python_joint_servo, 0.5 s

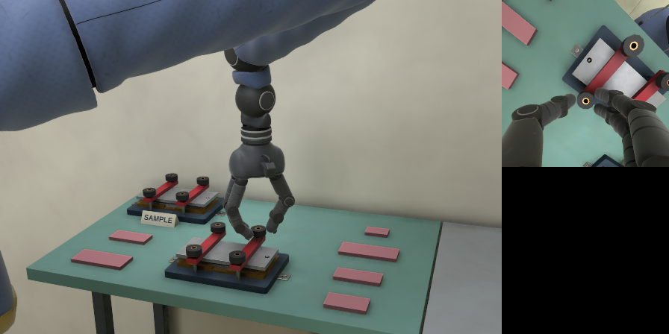R joints 106 20 -116 107 -66 8 22, 704 -18 877, 0 0 -100, -90 44 0, 31, tips 0 -28 177, 15 26 178, -15 26 178. Torso joints 666. Base. Camera -56 -875 1376, 62 72 -31, 75 -66 -2
arm.servo_j([1.851, 0.350, -2.033, 1.876, -1.151, 0.137, 0.384])
arm.gripper.move(0.031)
arm.move_thumb(0.000, -0.028, 0.177)
arm.move_index(0.015, 0.026, 0.178)
arm.move_middle(-0.015, 0.026, 0.178)
torso.move(0.666)
base.move(0.000, 0.000, 0.000)

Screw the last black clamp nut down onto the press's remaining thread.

arm.servo_j([1.924, 0.309, -2.136, 1.883, -1.048, 0.178, -0.589])
arm.gripper.move(0.032)
arm.move_thumb(0.000, -0.029, 0.177)
